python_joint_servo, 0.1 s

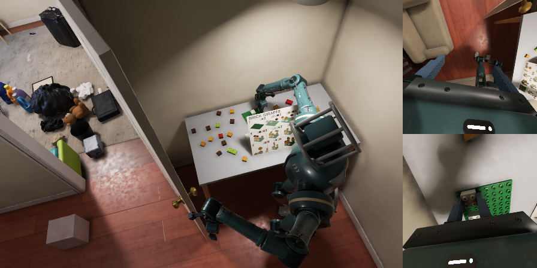R joints 83 80 -128 66 -69 50 -54, 324 -638 28, 0 0 -100, -52 85 0, 30. L joints -22 133 35 84 129 -98 19, 431 368 491, 0 0 -100, 0 -100 0, 110. Torso joints 429. Base. Camera 271 639 1625, 23 -52 -82, -97 -21 -14
right.servo_j([1.452, 1.404, -2.231, 1.145, -1.211, 0.865, -0.938])
right.gripper.move(0.030)
left.servo_j([-0.378, 2.326, 0.605, 1.472, 2.256, -1.715, 0.326])
left.gripper.move(0.110)
torso.move(0.429)
base.move(0.000, 0.000, 0.000)

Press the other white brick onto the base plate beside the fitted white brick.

right.servo_j([1.405, 1.373, -2.233, 1.108, -1.159, 0.834, -0.965])
right.gripper.move(0.000)
left.servo_j([-0.382, 2.333, 0.608, 1.469, 2.259, -1.715, 0.327])
